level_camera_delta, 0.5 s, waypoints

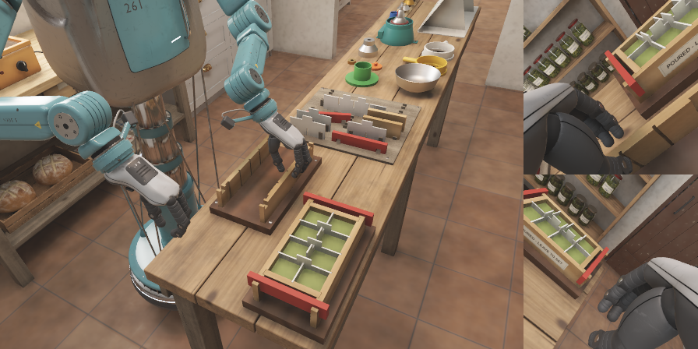R -190 495 482, 0 100 0, 87 0 -49, 22, tips 15 28 125, 24 66 126, 7 65 125. L 27 601 748, 3 100 -4, -89 4 46, 22, tips 15 -28 125, 24 -65 126, 7 -65 125. Base. Camera 1479, -4 63 77, 100 6 0

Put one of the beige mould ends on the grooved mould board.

R500500500500500500501t500500500i500500500m500500500 L501426500500500500501t500500500i500500500m500500500 B500500500
